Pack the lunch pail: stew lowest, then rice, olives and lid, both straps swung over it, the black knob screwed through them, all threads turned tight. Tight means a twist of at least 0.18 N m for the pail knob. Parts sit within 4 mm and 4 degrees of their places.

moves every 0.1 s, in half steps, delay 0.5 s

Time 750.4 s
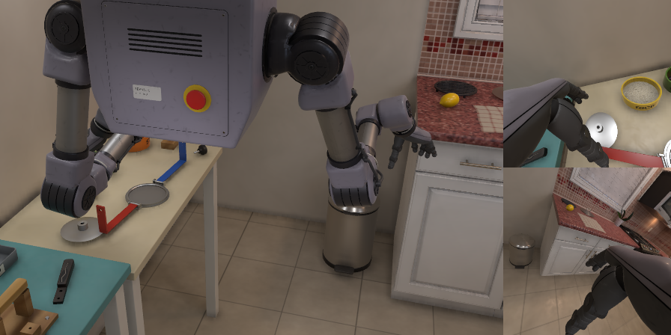C528 R608674600502599514579490560096t515488623i526605624m505606625r484606622l460602603e552642506 L388679587504598518599493515096t515512623i526395624m505394625r484394622l460398603e402648503

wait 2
Lr501511501l500502501
Lr504542494l505524507
Lr505563467l511553495
Lr503550447l512560467
Lr501521458l507537454
Lr500503480l501510466
Lr500501493l499498485
Lr500500495l500499494
hold
Rr501490501l500498501
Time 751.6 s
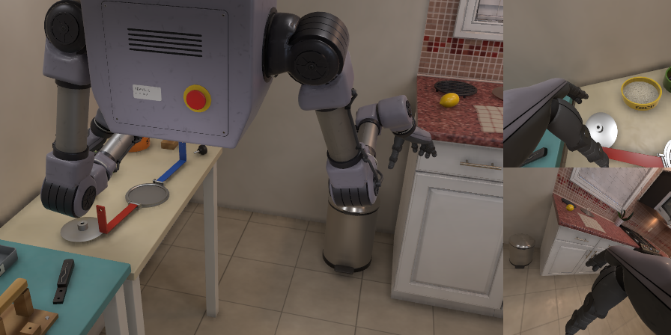C528 R608674600502599514579490560096t515488623i526605624m505606625r484606622l460602603e552642506 L388679587504598518599493515096t515512623i526395624m505394625r489460580l473461586e402648503

Rr504458494l505476507
Rr505437467l511447495
Rr503450447l512440467
Rr501479458l507463454
Rr500496480l501490466
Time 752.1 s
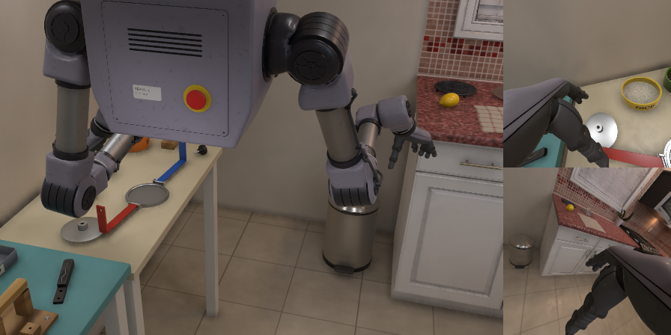C528 R608674600502599514579490560096t515488623i526605624m505606625r484606622l460602603e552642506 L388679587504598518599493515096t515512623i526395624m505394625r489460567l473462560e402648503

Rr500499493l499502485
Rr500500495l500501494
R499496508502496499500t500503501i500497501m500496500r500501496 L504492505501504502500t500497501i500503501m500504500
R495488522503492497500t500507501i499493501m500493500 L510482515503512503500t500493501i499507501m500507500
R490476544507484492500t500510501i499490501m500490500 L518468529505522503500t500490501i499510501m500510500
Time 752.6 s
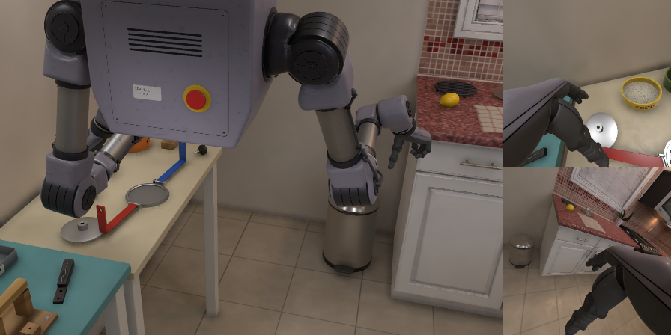C528 R608674600502599514579490560096t515488623i526605624m505606625r489540572l473536570e552642506 L388679587504598518599493515096t515512623i526395624m505394625r489460566l473462560e402648503

R486464568511476488500t500511501i499490500m500490500 L524454540507530505500t500489500i499510500m500511500
R483458581513470487500t500510500i499490500m500489500 L526444545508534507500t500490500i499510500m500511500
R482454589514468486500t500510500i499490500m500489500 L529442549509538508500t500490500i499510500m500511500
R481452590514466486500t500511500i499490500m500489500 L530442550509538508500t500489500i499510500m500510500
R481454588514466486500t500511500i499490500m500489500 L531442547509538508500t500489500i499510500m500511500
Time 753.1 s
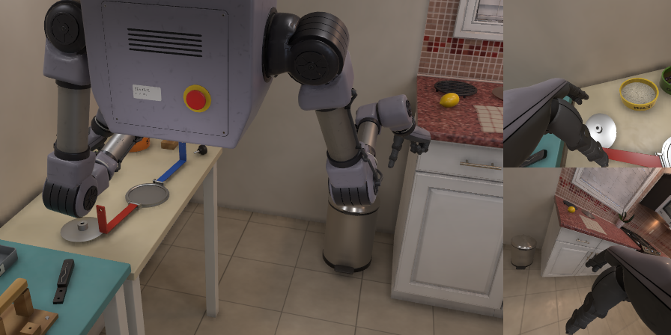C528 R607672603503599515576488564092t515493624i525599626m505601625r489540566l473538560e551641509 L389676590504598519599494509092t515507624i525400626m505399625r489460566l473462560e405648504

R485460574513472487500t500511500i499490500m500489500 L531442547509538508500t500489500i499510500m500511500
R489470553508480491500t500510500i499489500m500489500 L529442549509538508500t500490500i499511500m500511500
R493484529505488496500t500509500i499489500m500489500 L530442550509538505500t500490500i499511500m500511500
R497494513t500510500i499494500m500495500 L530440550509538505500t500491500i499506500m500505500
Rt500503500i500495500m500495500 L527446543508534507500t500497500i500505500m500505500
